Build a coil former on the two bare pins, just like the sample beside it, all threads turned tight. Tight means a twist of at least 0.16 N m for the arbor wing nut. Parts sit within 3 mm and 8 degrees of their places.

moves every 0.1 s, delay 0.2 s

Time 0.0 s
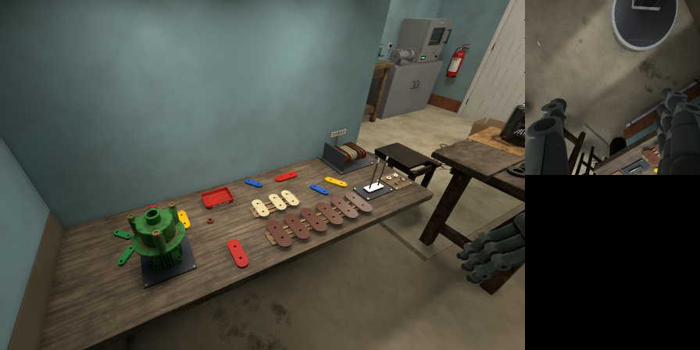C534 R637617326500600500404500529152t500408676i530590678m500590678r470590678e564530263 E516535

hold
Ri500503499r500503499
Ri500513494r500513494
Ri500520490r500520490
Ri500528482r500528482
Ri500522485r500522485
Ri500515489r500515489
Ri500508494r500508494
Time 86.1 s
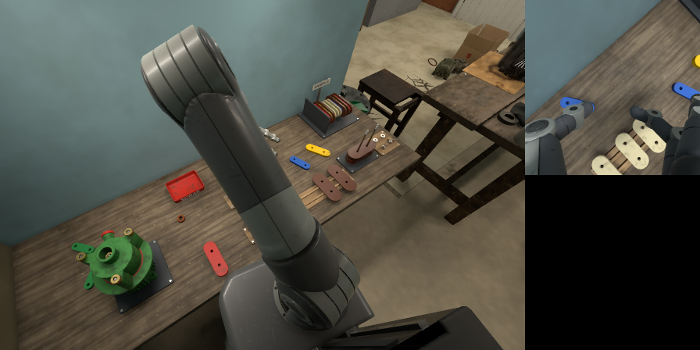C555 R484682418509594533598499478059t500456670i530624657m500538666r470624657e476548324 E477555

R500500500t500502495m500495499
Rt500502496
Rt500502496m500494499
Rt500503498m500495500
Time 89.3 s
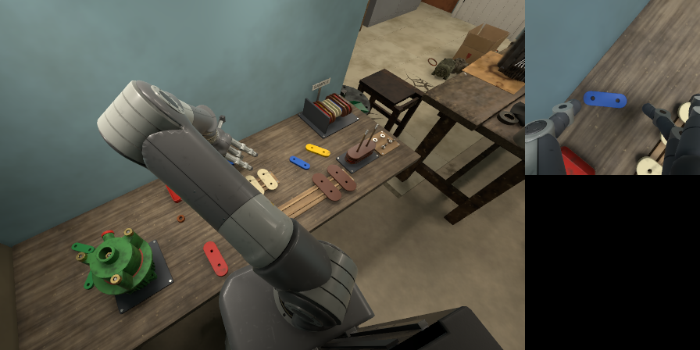C555 R462696416514594532593499464106t500434676i530624657m500563678r470624657e455564321 E477555

hold
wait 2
R497507505500502500500
R494514509500504501500
R495518508500503501500
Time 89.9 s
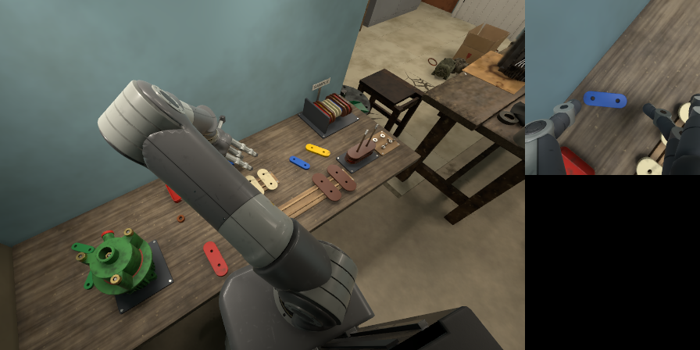C555 R462696416513594532593499464107t500434676i530624657m500564678r470624657e455564321 E477555

R497518504500502500500
R499515502
R499512501
R500507500
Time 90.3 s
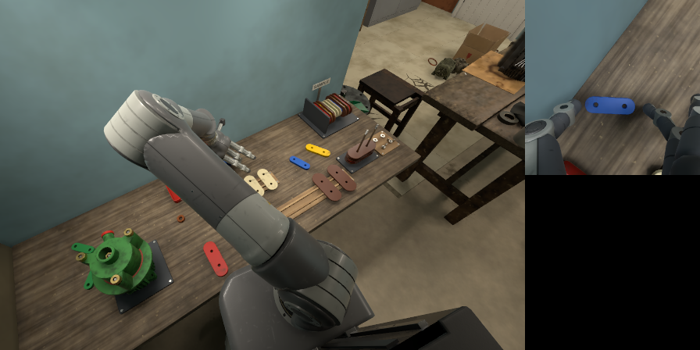C555 R459703419514594531592499460107t500434676i530624657m500564678r470624657e452572324 E477555

hold
hold
hold
Rt500505500m500495500
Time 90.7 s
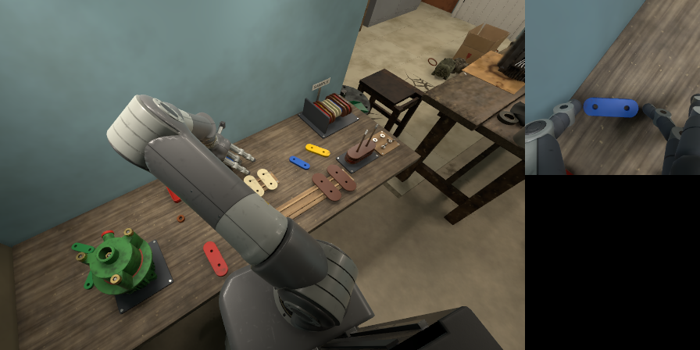C555 R459706419514594531592499460107t500434676i530624657m500564678r470624657e452574325 E477555

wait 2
Rt500504500m500495500
Rt500504500m500494500
Rt500499500
Rm500494500
Rm500494500
Rm500494500
Rm500494500
hold
Rt500502500m500499500
Rt500506501i500499501m500494501r500499501
Rt500509500i500494505m500489500r500494505
Rt500511501i500493506m500485500r500493506
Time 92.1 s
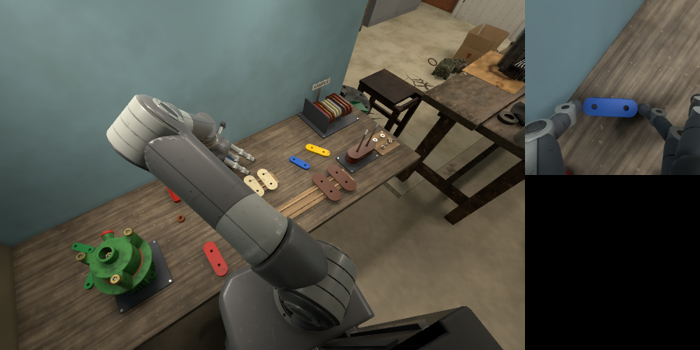C555 R459706419514594531592499460096t500436675i530624657m500555677r470624657e452574325 E477555

Rt500510500i500493506m500485499r500492506
Rt500510500i500492506m500484499r500492506
Ri500492506r500492506
Ri500492506m500485499r500492505
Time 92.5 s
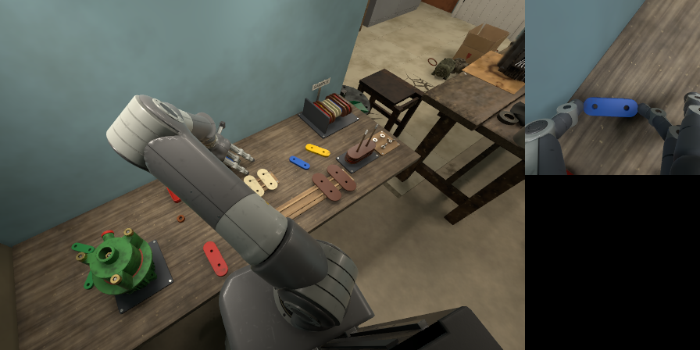C555 R459706419514594531592499460093t500438676i530618663m500554678r470617663e452574325 E477555

Ri500492505r500492505
Ri500492505r500492505
Rr500492505
Ri500494503r500492505
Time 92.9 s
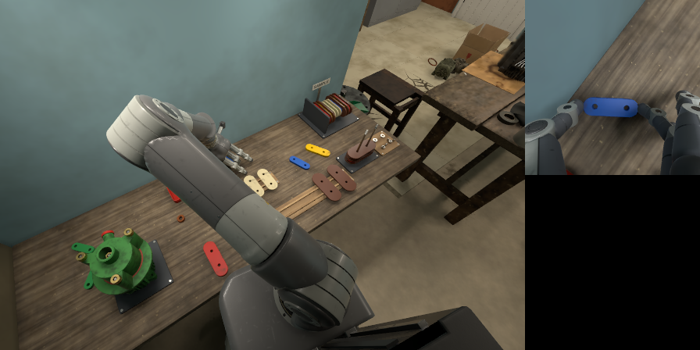C555 R459706419514594531592499460092t500438676i530608670m500554678r470608669e452574325 E477555

R501496500i500495503r500491504
R502485500
R510473500500498501500i500496502r500494503
R524465499500496500500
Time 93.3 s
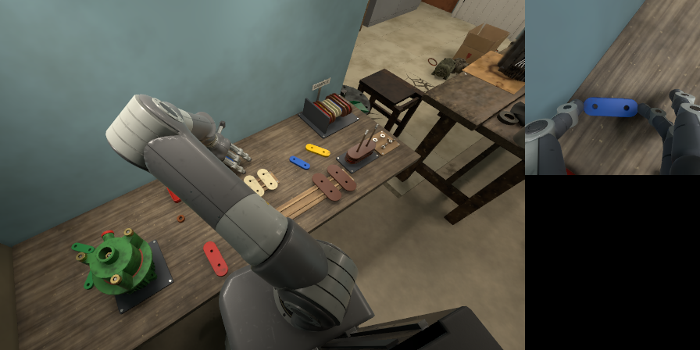C555 R460704419515594531592499460092t500438676i530601674m500554678r470599674e452573325 E477555

R539462499500493500500
R548462499499491500500
R553463499499491500500i500498500r500499500
R555464499500490500500
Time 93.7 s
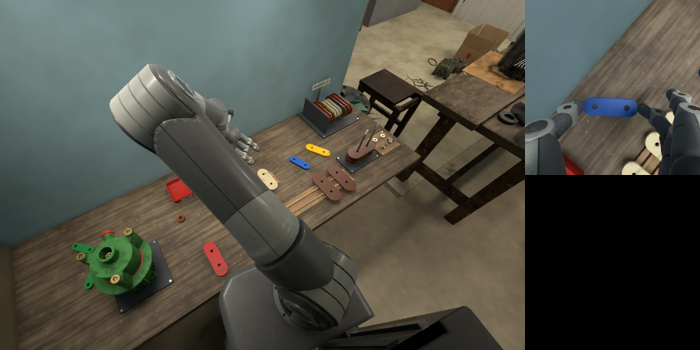C555 R472689418512594532595500468092t500438676i530598675m500554678r470595676e461560323 E477555

R554464499500490500500
R554464499499491500500i500499501
R554466499499491500500
R556468499500490500500
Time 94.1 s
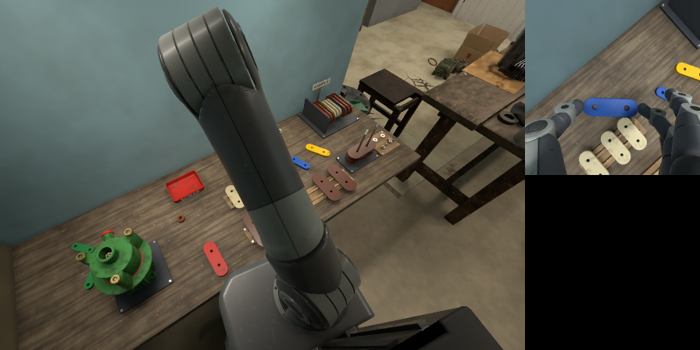C555 R493675418507594534598500481092t500438676i530595676m500554678r470594676e483542323 E477555

R557472499500490500500
R559479498499490500500
R559487499499489499500
R558493500500489499500
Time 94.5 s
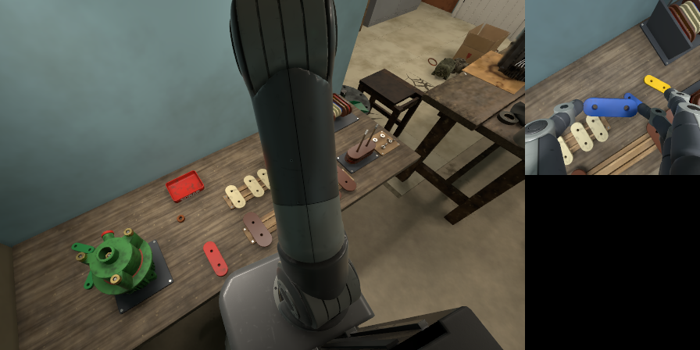C555 R521659417501594535600500498092t500438676i530595677m500554678r470594676e505532319 E477555

R557498499500490500500
R558499499500490500500
R561500499500489500500
R563501498500488500500
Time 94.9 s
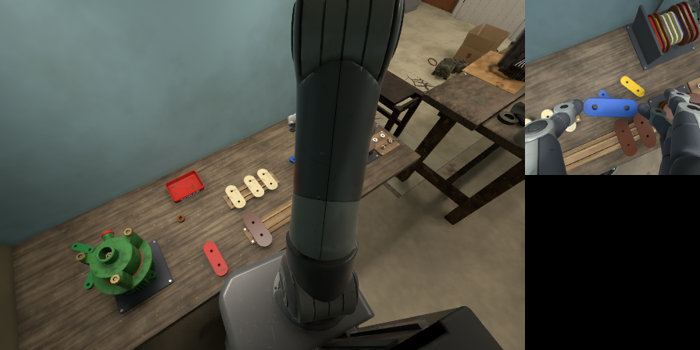C555 R547657416496594534599499515092t500438676i530595677m500554678r470594676e521530319 E477555

R565500498500488500500
R566500499500488500500
R564500499500489500500
R560500499500489500500
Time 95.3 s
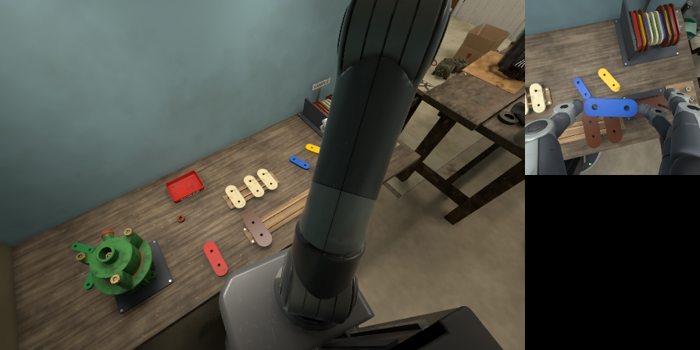C555 R575657415490594532595499532092t500438676i530595677m500554678r470594676e536534324 E477555

R555500499501490500500
R546500499501492499500
R536500499500494499500
R524500500500496500500
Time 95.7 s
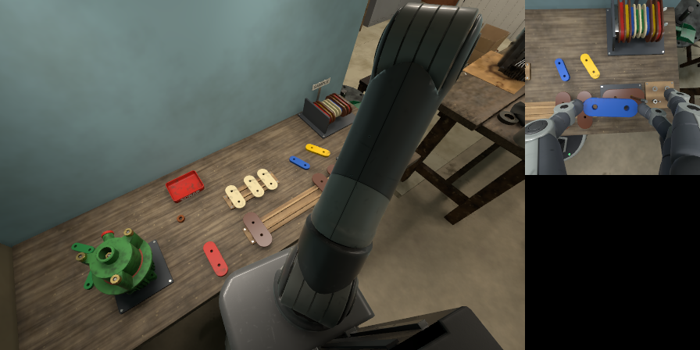C555 R601657414484594530588499547092t500438676i530595677m500554678r470594676e552542329 E477555

R516500500501497500500
R508499499
R502499499
hold
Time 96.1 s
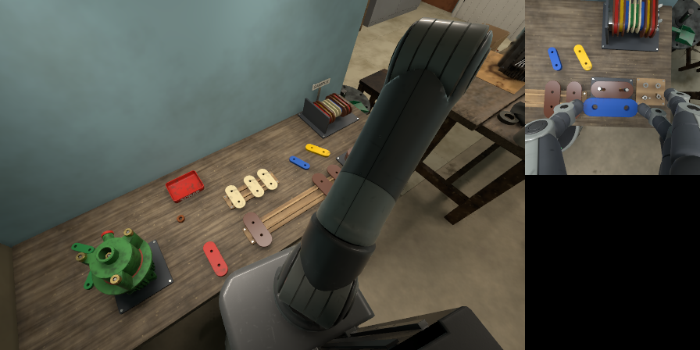C555 R611657414482594530585499553092t500438676i530595677m500554678r470594676e560547331 E477555

hold
hold
hold
hold
R496499507
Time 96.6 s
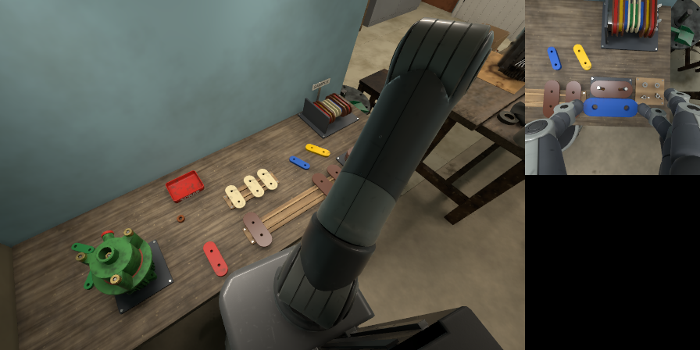C555 R611657414483594530585499553092t500438676i530595677m500554678r470594676e560547331 E477555

R492499514
R490501517
R491502515500501499500
R495504509
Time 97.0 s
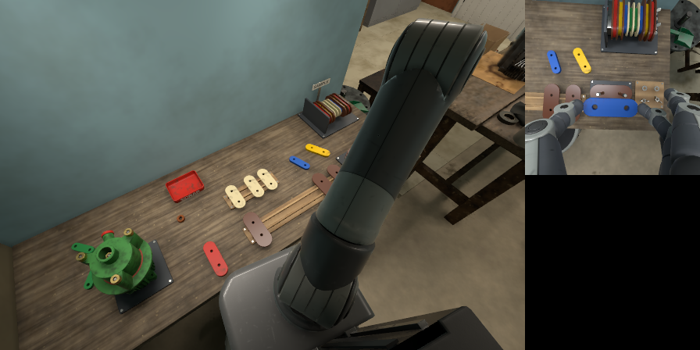C555 R609657418483594530585499553092t500438676i530595677m500554678r470594676e560548333 E477555

R498506504
R499507501
R500506500
hold
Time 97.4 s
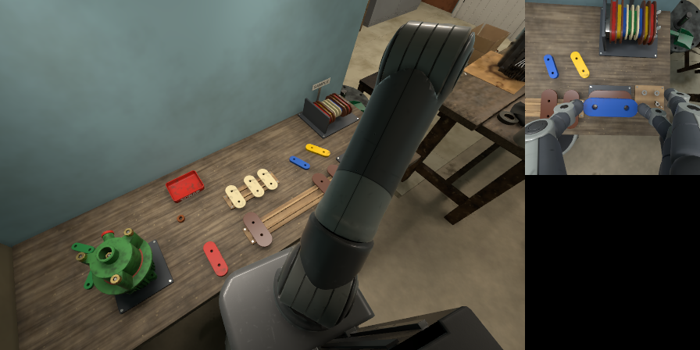C555 R607659421484594530585498552092t500438676i530595677m500554678r470594676e558550335 E477555

R500501500
hold
hold
hold
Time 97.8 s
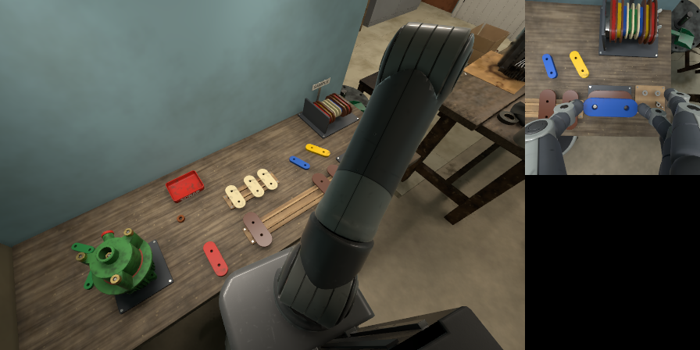C555 R607660421484594530585498552092t500438676i530595677m500554678r470594676e559550336 E477555

R500509499
R500520499500500501500
R500528500502500502500
R500532500504500503500
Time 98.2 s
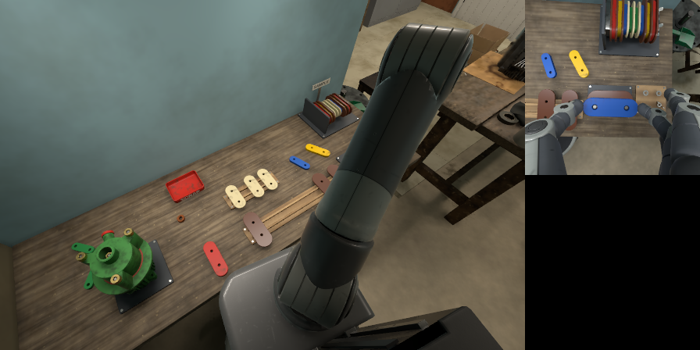C555 R607662421484594530585498552092t500438676i530595677m500554678r470594676e559551336 E477555

R501533498505500503500
R501533499506500503500
R500531499505500502500
R500529499503500502500
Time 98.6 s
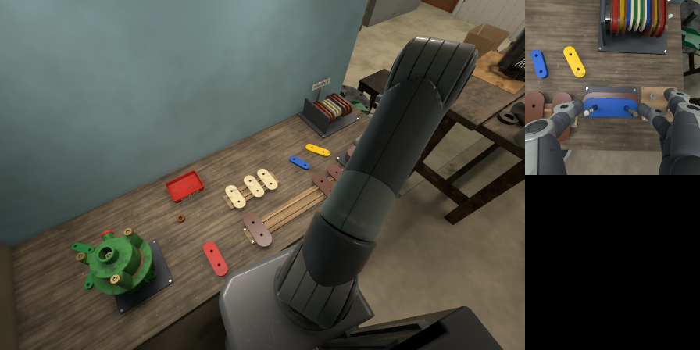C555 R607677421480591535585499553092t500438676i530595677m500554678r470594676e565556338 E477555

R500522499502500501500
R500514500
R500506500
hold
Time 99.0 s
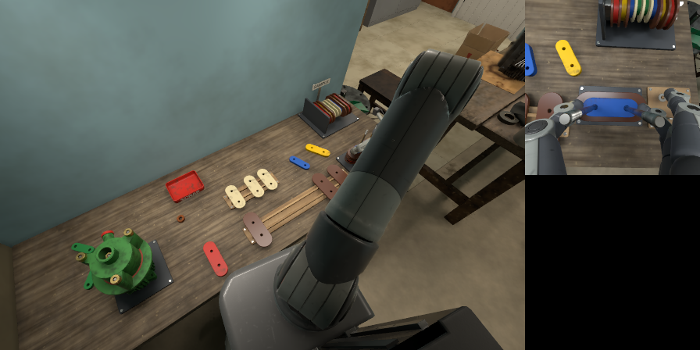C555 R607689421477589539585499553092t500438676i530595677m500554678r470594676e572562339 E477555

hold
R500500500t500508500m500488499
R500499500t500503500m500496500
R500491500499500500500t500499500m500501500
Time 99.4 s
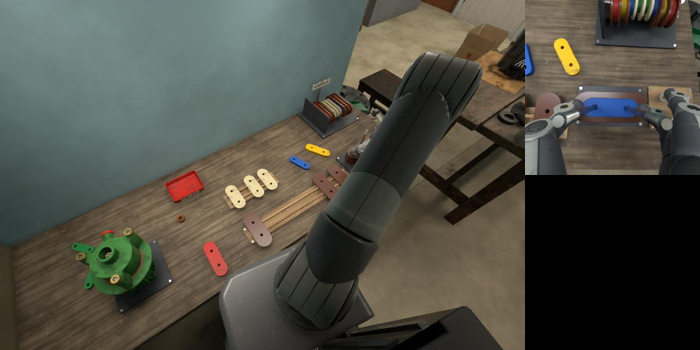C555 R607690421477589539585499553092t500438676i530595677m500554678r470594676e572563339 E477555

R500481500498500500500t500498500m500502500
R499476501493500497500t500496501m500504500
R498476502487500493500t500487501i500511494m500515500r500511494
R497475504484500490500t500486501i500517491m500517500r500520489
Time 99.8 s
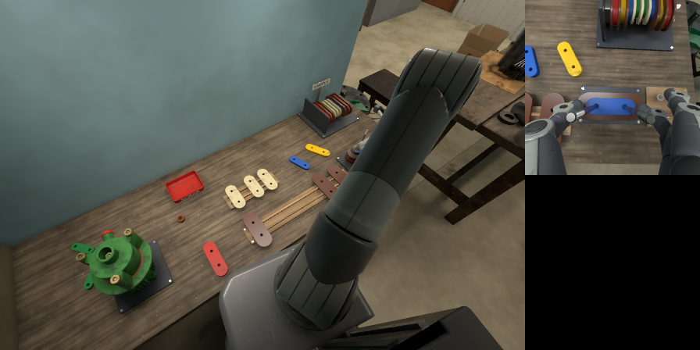C555 R608684421478590537585499552094t500437676i530595677m500555678r470594676e571561339 E477555

R497474504482500489500t500490500i500523486r500520489
R498472503482500489500t500496499r500515490
R497469503483499489500t500501499i500510492r500513491
R490459499489497492500i500506495r500510492
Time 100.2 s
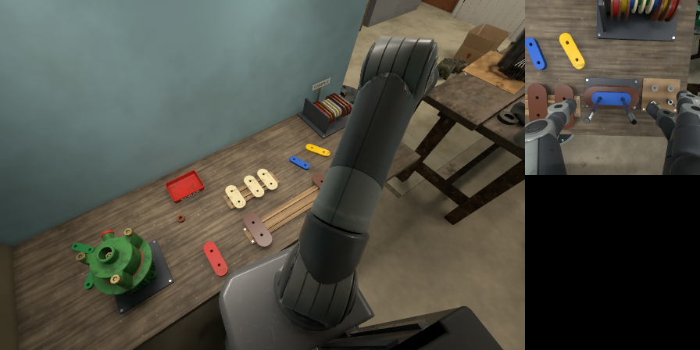C555 R607673422491599514585500552123t500425677i530614666m500571678r470613666e557559346 E477555

R479454493495493496500i500505496
R463466484498487499500
R447484479499482500500i500504496
R440493478499480500500t500499500
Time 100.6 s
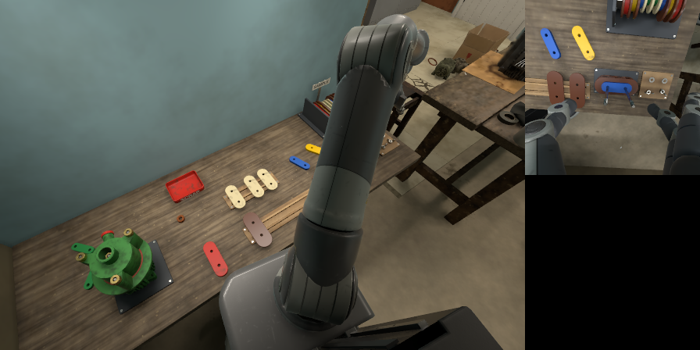C555 R602658420500600501582499557123t500426676i530620661m500572678r470623658e545555346 E477555

R439494477499479500500i500502498
R440495477499479500500
R440496477499480501500
R439496477499480501500
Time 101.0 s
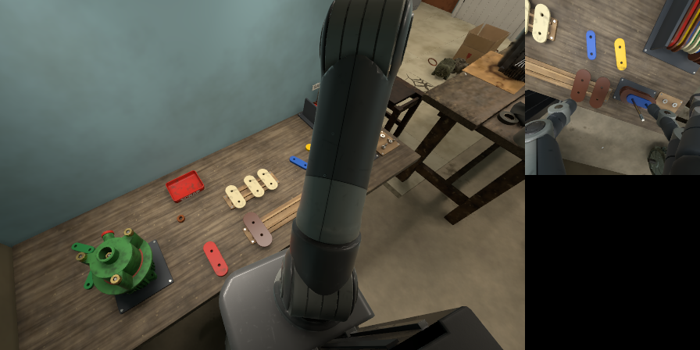C555 R574652410501600501559499581124t500425676i530624657m500572678r470624657e533540333 E477555

R440496477499480500500
R441498477499479500500
R440502477499480501500
R442509478499481501500
